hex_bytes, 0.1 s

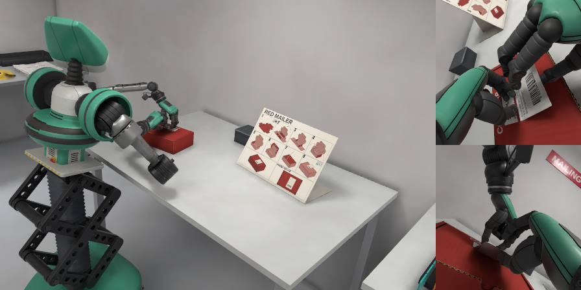R -233 733 1816, 47 58 67, 34 -82 47, 25, tips 15 25 124, 24 65 125, 6 66 125, -10 42 59, -22 40 53. L -207 769 1868, 1 100 0, -92 1 40, 12, tips 15 -33 124, 24 -60 125, 7 -60 125, -10 -40 66, -21 -39 60. Base. Camera 858, 3 42 91, 100 -6 0

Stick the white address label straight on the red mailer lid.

8038037F08008008009F480080080080080080080080080080080D820800800800800800800800800800D51800800800800800800800800800800800800800800800800800800
